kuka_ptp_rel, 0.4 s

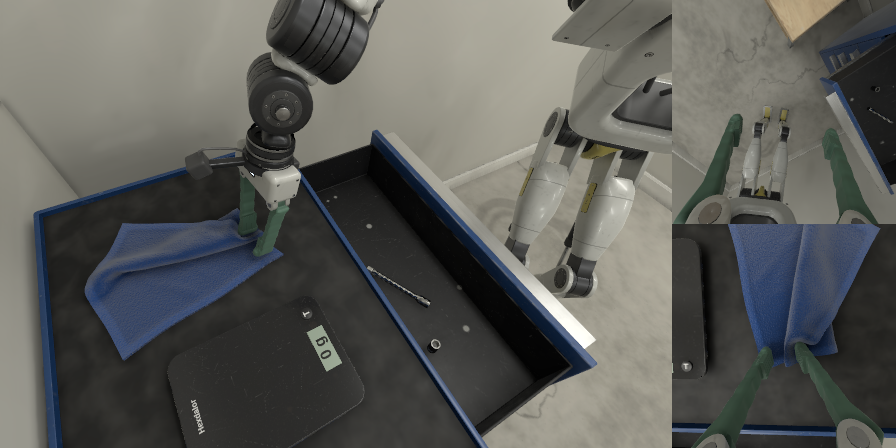R joints -12 130 -8 83 -29 22 -27, 550 -743 190, 21 -16 -97, -59 -81 0, 35. L joints 146 -5 -100 78 -84 34 173, 515 -36 331, -8 0 -100, 0 -100 0, 124. Torso joints 451. Camera 837 -551 668, -59 -12 -80, -27 96 6

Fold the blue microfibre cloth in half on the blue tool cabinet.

R: PTP_REL {A1 2.63, A2 0.84, A3 -1.00, A4 0.21, A5 -1.24, A6 1.56, A7 -0.42}
R: GRIP(39.2)
L: PTP_REL {A1 0.00, A2 0.13, A3 0.08, A4 0.21, A5 0.01, A6 -0.06, A7 0.11}
